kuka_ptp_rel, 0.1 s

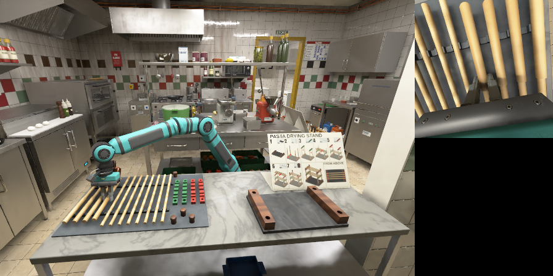R joints 77 29 69 9 77 122, 299 -867 28, 16 -6 -99, -34 -94 0, 17. Base. Camera 1146 -753 589, -85 40 -34, 42 91 0

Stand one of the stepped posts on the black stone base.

PTP_REL {A1 0.07, A2 -0.21, A3 -1.32, A4 0.47, A5 1.34, A6 -0.82}
GRIP(9.4)
